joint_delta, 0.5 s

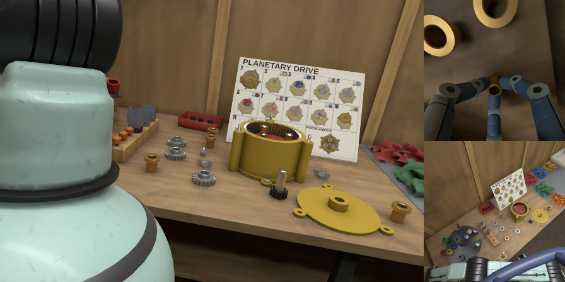R joints -52 61 60 -7 55 18, 376 521 26, -1 0 -100, 79 62 -1, 14, tips 0 -15 147, 14 8 147, -12 7 147. Torso joints 268. Base. Camera -334 -211 342, 93 7 -35, 12 -99 12

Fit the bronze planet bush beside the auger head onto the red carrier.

R500470519501510499486t500508496i490495495m511494494 B500500500
